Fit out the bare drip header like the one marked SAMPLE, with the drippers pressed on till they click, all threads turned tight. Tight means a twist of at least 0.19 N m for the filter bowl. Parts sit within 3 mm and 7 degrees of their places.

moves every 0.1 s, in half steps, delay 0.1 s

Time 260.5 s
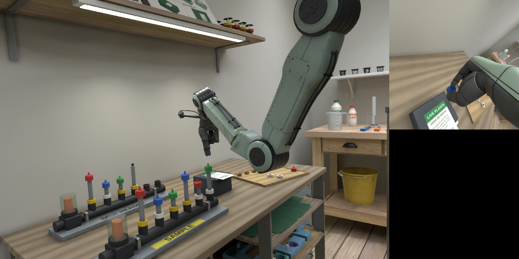C506 R507557549501600505519495598010t520536648i522574650m508554576r487552568e551547459

R410486447498482502500
R410486447500482502500
R410486447500484500500
R408486447498484500500
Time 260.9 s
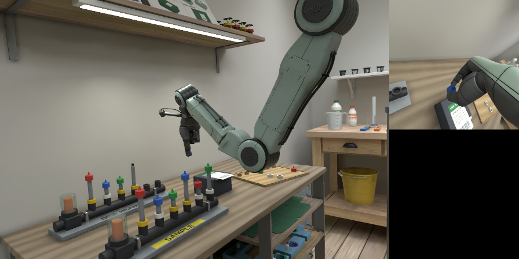C506 R487554537500600504506496600010t520536648i522574650m508554576r487552568e544546456

R408486447498482502500
R410486447500482502500
R410484447500482502500
R410484447500482502500
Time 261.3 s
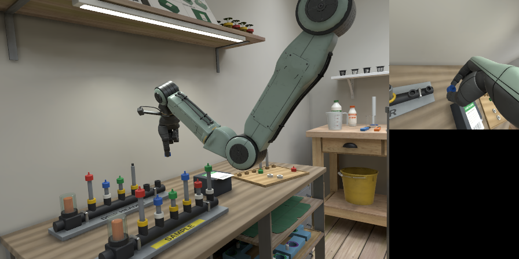C506 R466551525500600504493496600010t520536648i522574650m508554576r487552568e534543453

R408486447500484500500
R410488447500484500500
R413492450500484502500
R430504460498486502500
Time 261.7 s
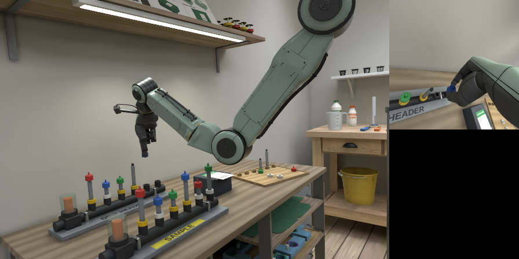C506 R446548513500600504480496598010t520536648i522574650m508554576r487552568e524537450

R453514470498490502500
R478512485
hold
hold
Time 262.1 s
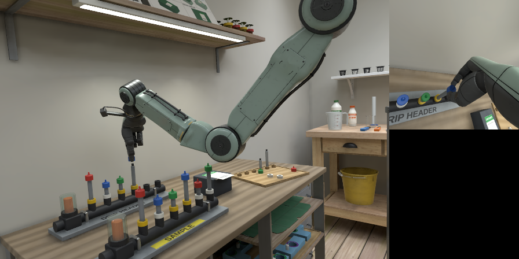C506 R437550508499600503474497597010t520536648i522574650m508554576r487552568e519535448

hold
hold
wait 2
R502500502
hold
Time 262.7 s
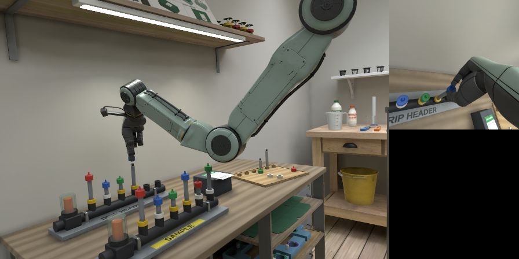C506 R437550508499600503474497597010t520536648i522574650m508554576r487552568e519535448

hold
hold
R500506500
R502512502
R502516502
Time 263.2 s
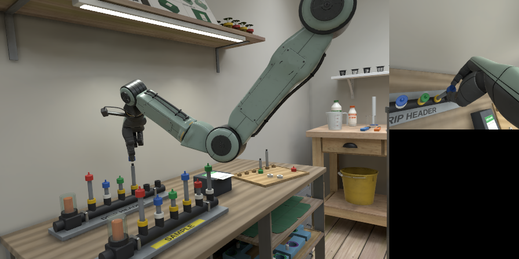C506 R437551508499600503474497597010t520536648i522574650m508554576r487552568e520535448

R500516500
R500514500
R500512500
hold
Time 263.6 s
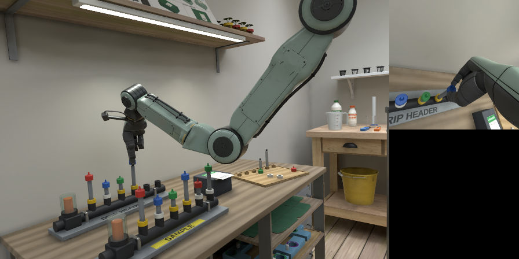C506 R437554509499600503474497597010t520536648i522574650m508554576r487552568e521536448

hold
hold
R500500500t501506498i501494498
R500502500t500501500i500499500
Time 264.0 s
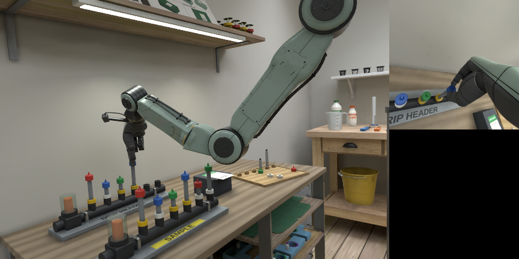C506 R437555509499600503474497597010t520536648i522574650m508554576r487552568e521536447

Rt500499500i500501500
hold
Rt500499500i500501500
R500498500t500499500i500501500
R500482498t500495500i499505500m500500501r500500501
